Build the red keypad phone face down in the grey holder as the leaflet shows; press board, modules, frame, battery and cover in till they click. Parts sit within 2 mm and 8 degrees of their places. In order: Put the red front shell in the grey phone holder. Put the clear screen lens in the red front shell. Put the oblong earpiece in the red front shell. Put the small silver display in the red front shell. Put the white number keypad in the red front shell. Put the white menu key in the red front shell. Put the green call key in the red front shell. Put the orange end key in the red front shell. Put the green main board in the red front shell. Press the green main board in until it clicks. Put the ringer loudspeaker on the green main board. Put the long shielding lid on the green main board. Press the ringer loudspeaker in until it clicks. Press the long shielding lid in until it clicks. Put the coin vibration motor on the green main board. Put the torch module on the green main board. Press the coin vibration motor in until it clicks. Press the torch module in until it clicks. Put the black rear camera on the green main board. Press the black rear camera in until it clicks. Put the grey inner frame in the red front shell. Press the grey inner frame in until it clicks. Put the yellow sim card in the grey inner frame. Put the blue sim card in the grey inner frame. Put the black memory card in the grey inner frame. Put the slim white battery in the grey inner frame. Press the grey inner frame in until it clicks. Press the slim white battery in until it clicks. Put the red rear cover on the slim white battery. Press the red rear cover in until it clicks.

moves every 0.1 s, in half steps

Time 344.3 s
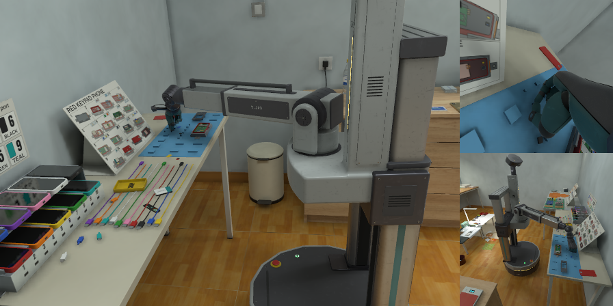C524 R421657674500600500475500597000t518540603i520552602m507534578r492530571l483531563e451606633

R502492502
R507488503
R515484503
R521480504
R515486503
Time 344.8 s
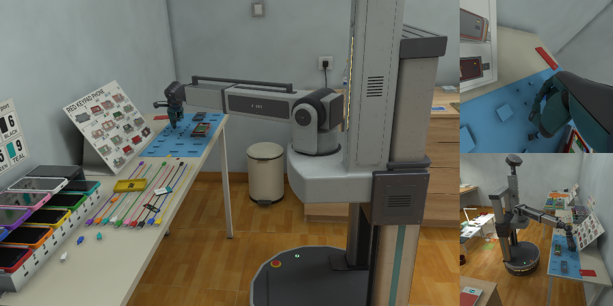C524 R424654674500600500475500597000t518540603i520552602m507534578r492530571l483531563e454603633

hold
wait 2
Rt500501500i500499500m500500501
Rt500498500i499503501m500501504r499500502l500500502
Rt500494502i499508502m500502507r499500505
Rt499494501i498509502m500502507l500500502
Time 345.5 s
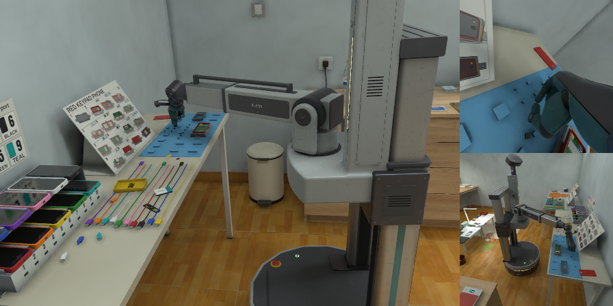C524 R425653675500600500475500597000t518537604i519557603m507535583r491530574l482531565e455603634

Rt500495500m500501503r500501503l500501502
Rm500501502r500502503l500502506
hold
Rl500501502
Rl500500501
Rl500500501
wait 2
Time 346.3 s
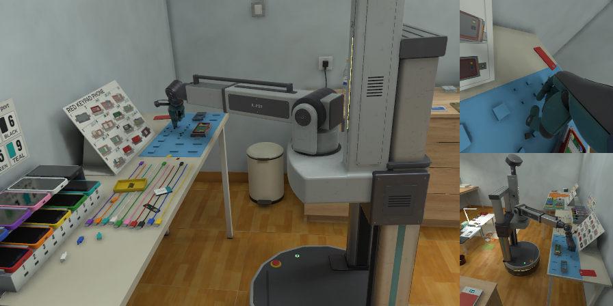C524 R425653675500600500475500597000t518534604i518562604m507536586r491532579l482532570e455603634

R499488496
R499478494500502500500
R499484496
hold
hold
